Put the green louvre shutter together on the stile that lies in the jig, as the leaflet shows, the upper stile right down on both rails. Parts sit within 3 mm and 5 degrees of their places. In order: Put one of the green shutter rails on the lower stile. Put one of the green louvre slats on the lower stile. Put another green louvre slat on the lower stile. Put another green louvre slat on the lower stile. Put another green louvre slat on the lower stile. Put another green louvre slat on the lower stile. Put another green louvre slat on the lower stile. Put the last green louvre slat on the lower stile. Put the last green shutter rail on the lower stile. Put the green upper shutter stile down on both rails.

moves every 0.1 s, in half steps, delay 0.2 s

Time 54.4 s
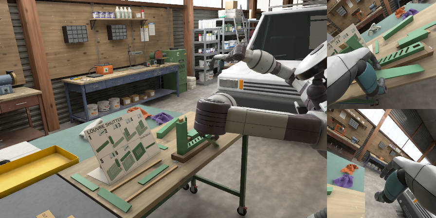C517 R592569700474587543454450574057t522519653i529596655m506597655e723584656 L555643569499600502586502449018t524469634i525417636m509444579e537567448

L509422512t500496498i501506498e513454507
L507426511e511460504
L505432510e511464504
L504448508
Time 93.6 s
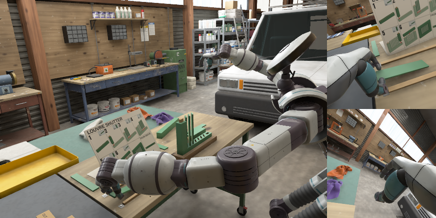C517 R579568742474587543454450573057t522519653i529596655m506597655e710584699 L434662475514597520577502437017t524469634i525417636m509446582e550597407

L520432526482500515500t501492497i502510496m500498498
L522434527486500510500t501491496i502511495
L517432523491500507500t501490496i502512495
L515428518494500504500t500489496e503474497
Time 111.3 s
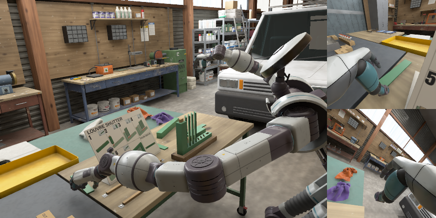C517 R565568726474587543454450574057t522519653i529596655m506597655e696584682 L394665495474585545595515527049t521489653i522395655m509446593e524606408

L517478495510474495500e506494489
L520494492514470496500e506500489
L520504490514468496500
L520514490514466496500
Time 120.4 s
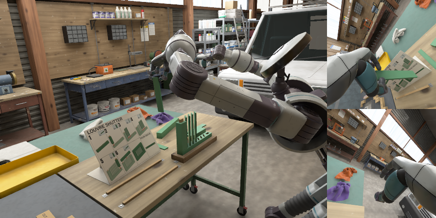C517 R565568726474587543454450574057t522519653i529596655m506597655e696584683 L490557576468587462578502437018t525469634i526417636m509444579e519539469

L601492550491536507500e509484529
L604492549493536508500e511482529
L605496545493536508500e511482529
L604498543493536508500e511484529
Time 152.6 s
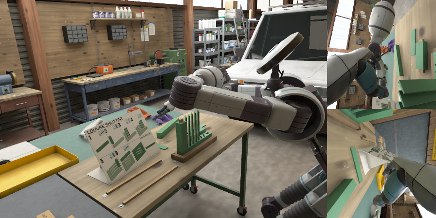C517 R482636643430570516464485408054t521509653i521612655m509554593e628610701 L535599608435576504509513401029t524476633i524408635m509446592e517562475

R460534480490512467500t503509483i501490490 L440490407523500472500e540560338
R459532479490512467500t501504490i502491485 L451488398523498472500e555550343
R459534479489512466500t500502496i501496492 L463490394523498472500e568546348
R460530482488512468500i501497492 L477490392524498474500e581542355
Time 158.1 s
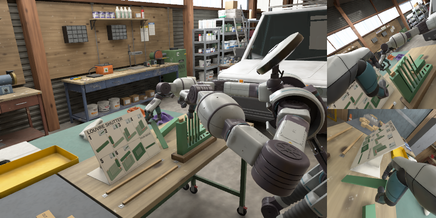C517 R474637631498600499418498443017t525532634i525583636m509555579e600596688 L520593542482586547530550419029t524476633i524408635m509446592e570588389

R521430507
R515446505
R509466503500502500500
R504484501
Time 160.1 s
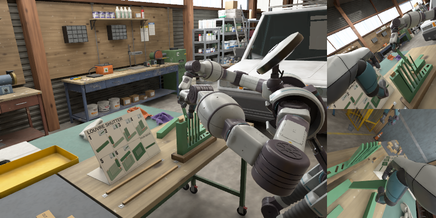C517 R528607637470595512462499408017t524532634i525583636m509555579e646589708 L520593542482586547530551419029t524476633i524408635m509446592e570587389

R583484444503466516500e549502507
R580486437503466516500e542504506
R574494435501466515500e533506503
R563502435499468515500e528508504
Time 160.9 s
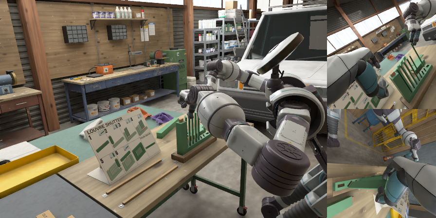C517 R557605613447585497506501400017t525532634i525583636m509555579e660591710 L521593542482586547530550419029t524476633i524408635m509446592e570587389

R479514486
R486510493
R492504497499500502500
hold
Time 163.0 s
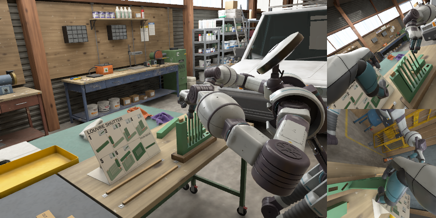C517 R551613607445584497507501400017t524532634i525583636m509555579e652595709 L520593542482586547530550419029t524476633i524408635m509446592e570587389

R495510496501502496500
R496514499
R500516500e506500502
R500514500
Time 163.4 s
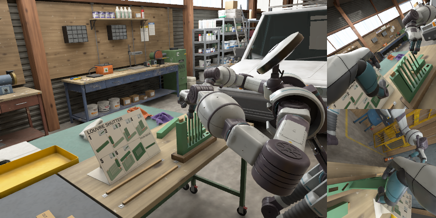C517 R550615606447585498505501400017t524532634i525583636m509555579e650595709 L520593541482586547530550419029t524476633i524408635m509446592e570587389

R500508500
hold
hold
R498502499t501511496i502489495
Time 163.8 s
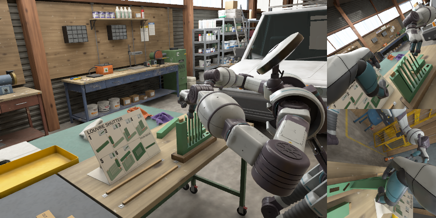C517 R550617606447585498505501400017t524532634i525583636m509555579e651595709 L521593542482586547530550419029t524476633i524408635m509446592e570588389

R500500500t500504499i501496499
R500498500t500499500i500501500
hold
Rt500499500
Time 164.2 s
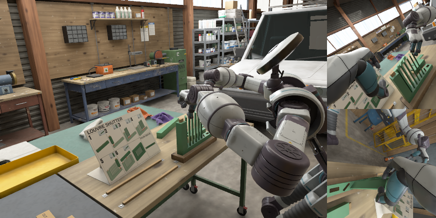C517 R550617606447585498505501400018t524531634i526583636m509555579e651595709 L520593542482586547530550419029t524476633i524408635m509446592e570588389

Rt500497500i499504500m500499504
Rt500494500i499507499m500499508
Rt500494500i499507499m500498509
R500496500m500500508
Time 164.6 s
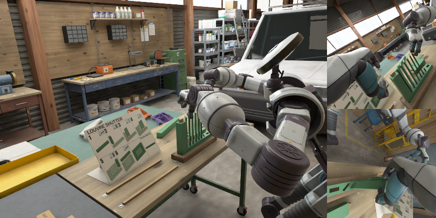C517 R550617606447585498505501400023t524528634i525588636m509554583e651595709 L520593542482586547530550419029t524476633i524408635m509446592e570588389

R500488500m500501506
R500476500t500500499
R502466501
R506456500
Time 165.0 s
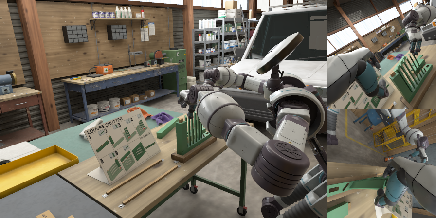C517 R550614606447585498505501400029t524524634i524592635m509554592e650594709 L520593542482586547530550419029t524476633i524408635m509446592e570588389

R511452500
R511460500e500480500
R506474500e502484501
R503486499
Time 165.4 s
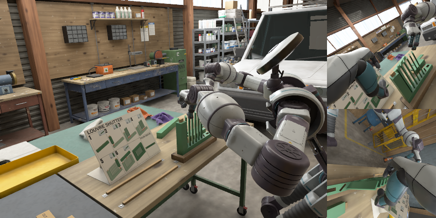C517 R552605606447585498505501400029t524524633i524592635m509555592e650591709 L520593542482586547530550419029t524476633i524408635m509446592e570588389

R500496500
hold
hold
hold
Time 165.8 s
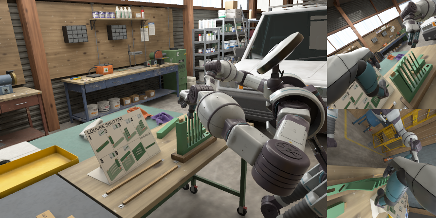C517 R552603606447585498505501400029t524524633i524592635m509555592e650590709 L520593542482586547530550419029t524476633i524408635m509446592e570587389

B494497500
B484491500
B472483499
B462477499
B454473499
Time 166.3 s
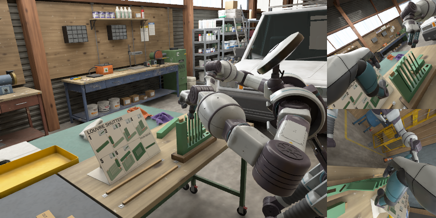C517 R556604606448585498505501400029t524524633i524592635m509555592e657590710 L524594542483586547530550419029t524476633i524408635m509446592e577587390

L508496501500500500500 B448470499
B446468499
R501500498 B447469499
B450471499
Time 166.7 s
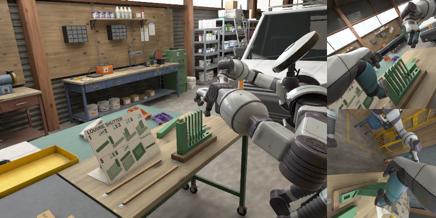C517 R581603611447585498505501400029t524524633i524592635m509555592e682590714 L549593547483586547530550419029t524476633i524408635m509446592e601587395

B455474499
B463478499
B474484499
B485491499
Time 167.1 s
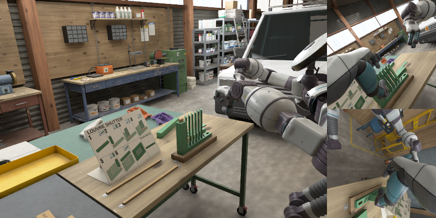C517 R606603615447585498505501400029t524524633i524592635m509555592e706590718 L574593551483586547529550419029t524476633i524408635m509446592e623587399

hold
hold
hold
hold
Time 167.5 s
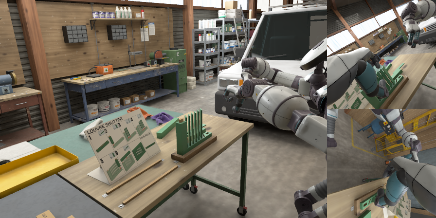C517 R613603617447585499504501400029t524524633i524592635m509555592e710590718 L580593552483586547529550419029t524476633i524408635m509446592e627587399

hold
R500502506501504498500 B500500500
R492510512499512496500
R483518519499520491500
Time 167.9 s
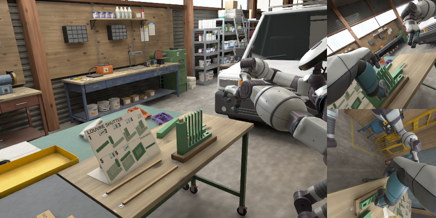C517 R612603617447585499504501400029t524524633i524592635m509555592e710590718 L579593552483586547529550419029t524476633i524408635m509446592e627587399

R480524527498526487500
R479526535499532485500
R478526539499536485500
R478528539496536486500
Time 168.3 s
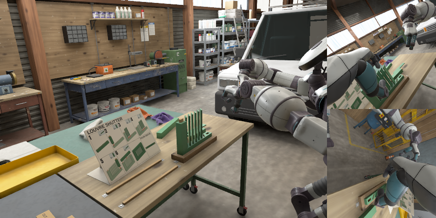C517 R608607622455589506488500401029t524524633i524592635m509555592e710590718 L579593552483586547529550419029t524476633i524408635m509446592e627587399

R476528538495536485500
R473528539495536485500e504498501
R473530539494536487500e503496499
R475528540494536487500
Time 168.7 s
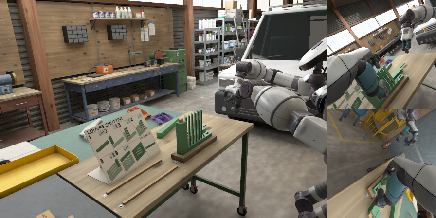C517 R604614631468594513462500408029t524524633i524592635m509555592e710590718 L579593552483586547529550419029t524476633i524408635m509446592e627588399

R477528541491534488500
R477532541491534488500
R475530542491536488500
R475528540489536490500
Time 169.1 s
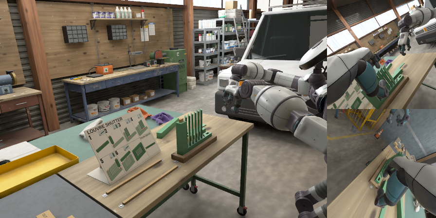C517 R599620639482597514439500421029t524524633i524592635m509555592e711591718 L579593552483586547529550419029t524476633i524408635m509446592e627587399

R477528541488536492500
R477530543488536492500
R477530543488536492500e509506503
R477530543487534493500e510500501
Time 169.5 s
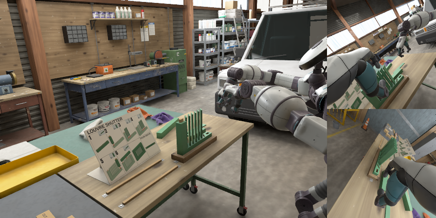C517 R594627648493599509420500440029t524524633i524592635m509555592e712594719 L579593552483586547529550419029t524476633i524408635m509446592e627587399

R477530543487534495500e512504502
R478528543487536495500e512510502
R481532542485536495500e510514501
R478528543484536497500
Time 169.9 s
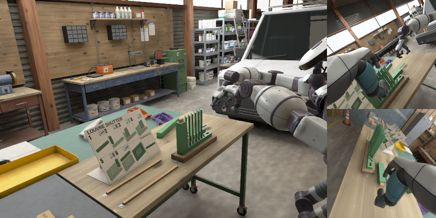C517 R589633657500600499407499464029t524524633i524592635m509555592e714595719 L579593552483586547529550419029t524476633i524408635m509446592e627588399

R478532543485536499500
R478532543485534499500
R481532542485534499500
R481530542487536502500
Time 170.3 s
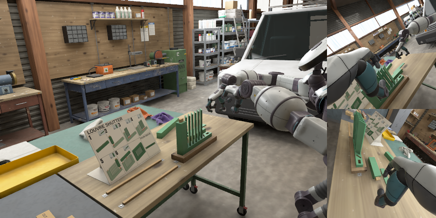C517 R585640666501599487400499490029t524524633i524592635m509555592e716598719 L579593552483586547529550419029t524476633i524408635m509446592e627588399

R481532542486536504500
R481532542486536504500
R480532544486536504500
R481530542485536505500
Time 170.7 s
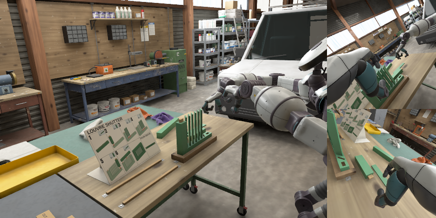C517 R580646675495597476401499517029t524524633i524592635m509555592e719601719 L579593552483586547529550419029t524476633i524408635m509446592e627588399

R483532543485536507500e511506500
R483532543487536508500
R483532541488536509500
R483536536488534509500
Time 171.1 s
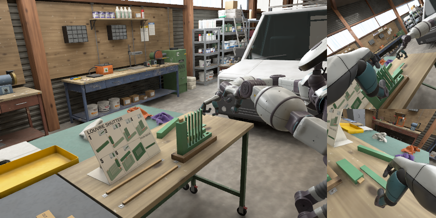C517 R576653684484593467409499543029t524524633i524592635m509555592e721603719 L579593552483586547529550419029t524476633i524408635m509446592e627588399

R484536535490532509500
R486538527493526508500
R491540518494518506500
R495534509497510503500
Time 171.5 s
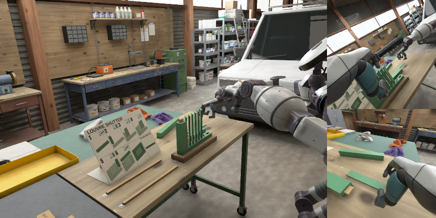C517 R572660692470589465423499563029t524524633i524592635m509555592e722607719 L579593552483586547529550419029t524476633i524408635m509446592e627588399

R499526502
R500514500
hold
hold
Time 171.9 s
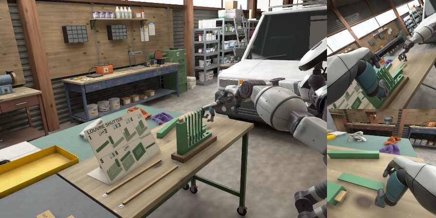C517 R571667694466587465427499568029t524524633i524592635m509555592e721610718 L579593552483586547529550419029t524476633i524408635m509446592e627588399

hold
hold
hold
R502500501
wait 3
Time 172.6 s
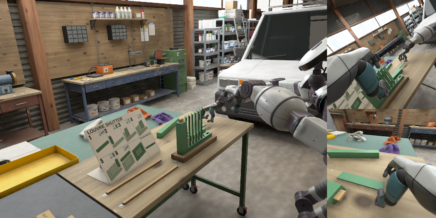C517 R571667694466587465427499568029t524524633i524592635m509555592e722610718 L579593552483586547529550419029t524476633i524408635m509446592e627588399

R497508501
R496518501
R493528495
R490532492
R489528490e484508497
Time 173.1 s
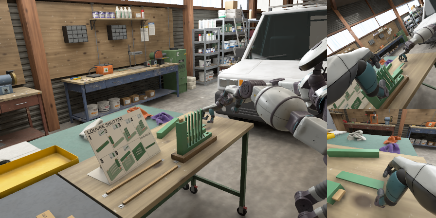C517 R570670694466587465427499568029t524524633i524592635m509555592e720611718 L579593552483586547529550419029t524476633i524408635m509446592e627588399

R489520490
R491512495
R497510497
Rt500500501
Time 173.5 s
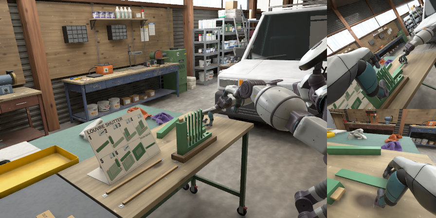C517 R568675692466587465427499568029t524524633i525592635m509555592e718613717 L579593552483586547529550419029t524476633i524408635m509446592e627588399

hold
Ri500500501
Rt500499501
Rt500501501i500499501
R498502499t500505500i501495500
R498498499
Rt500505500i501495500
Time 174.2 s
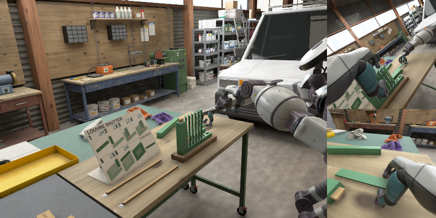C517 R568674692466587465427499568028t524525633i525591635m509555592e717613717 L579593552483586547529550419029t524476633i524408635m509446592e627588399

R500496500i500495500
Ri500495500
Rt500502500i500498500
Rt500500499i500499499
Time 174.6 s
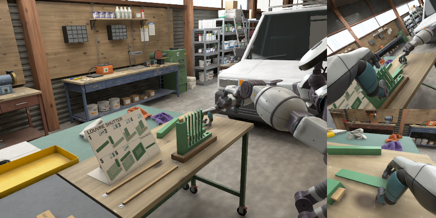C517 R567674692466587465427499568019t524530633i525585635m509555592e717613717 L579593552483586547529550419029t524476633i524408635m509446592e627588399

Rt500501499i500498499m500500498
R499498502t500503499i501496499m500500496
R500494500503500499500
R498484499506500494500t500504499i501495499m500500496
R497474497510500491500t500505498i501494498m500500496
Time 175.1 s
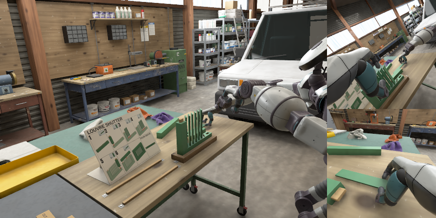C517 R567674692466587465427499568018t524531633i526583635m509555589e717612717 L579593552483586547529550419029t524476633i524408635m509446592e627588399

R496464494515500488500t500506498i501493498m500500496
R494454492518500485500t500505498i500494498m500500496
R491446490522500480500t501506498i501493498m500500496e450468497
R487440489523500478500t500507497i501492497m500500496
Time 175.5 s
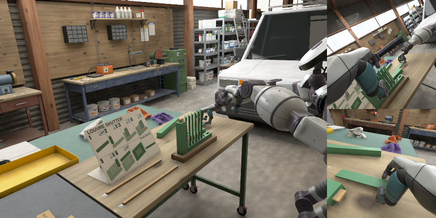C517 R567668692472592473427498568018t524531634i526583636m509555585e713610717 L579593552483586547529550419029t524476633i524408635m509446592e627588399

R483436481523500476500t500508497i501491496
R480436478523500476500t500509497i501490496m500501498
R475434474522500480500i502489496
R475432474519500483500t501510496
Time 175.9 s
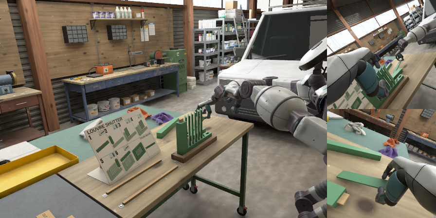C517 R565655689487598488427498568017t524531634i525583636m509555580e699603715 L579593552483586547529550419029t524476633i524408635m509446592e627588399

R478428477513500488500t501511496e442462484
R483426481509500493500i502488495e456460487
R488424485e468464489
R489424488t500507497i501492497m500500499e477468492
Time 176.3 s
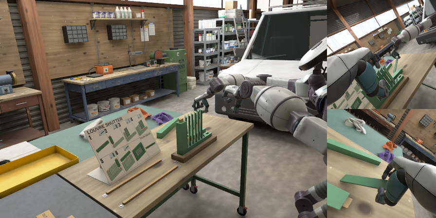C517 R561640685497600500427498568018t524531634i526583636m509556579e687596712 L579593552483586547529550419029t524476633i524408635m509446592e627588399

R490424492t500506498i501494498e481468493
R492432493
R494446494
R496466494
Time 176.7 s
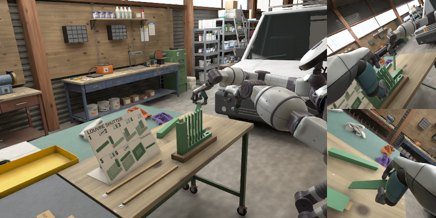C517 R559624682498600501427498568018t524531634i526583636m509556578e683589711 L579593552483586547529550419029t524476633i524408635m509446592e627588399

R498486499
hold
hold
hold
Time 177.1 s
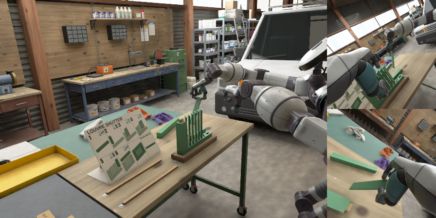C517 R558618681498600501427498568018t524531634i526583636m509556578e682588710 L579593552483586547529550419029t524476633i524408635m509446592e627588399

R501492496501496498500t501506497i501493497
R501486490503490499500t501507497i501492497
R502482482503482497500
R502482475506474496500
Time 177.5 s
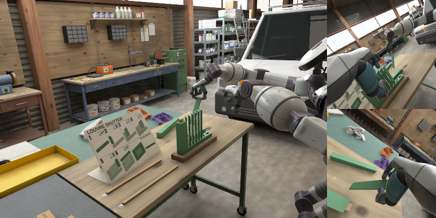C517 R558617681499600501425498566018t525531634i526583636m509556578e682587710 L579593552483586547529550419029t524476633i524408635m509446592e627588399

R502482469506468496500e506488502
R504486463506464496500e508490503
R504488463508462496500t500508497i501491496e506494502
R506490464508462496500t500507497e504496501
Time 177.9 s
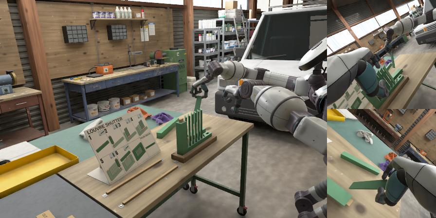C517 R559613675501600506413498549018t525531634i526583636m509556578e682585710 L579593552483586547529550419029t524476633i524408635m509446592e627588399

R506494464508462496500t501509497i502490496e502498501
R504492463507462498500t501510496i502489495e504498501
R504492463507462498500t501512496i502487495e502498501
R507492462507462498500t500513495i502486494e502498501
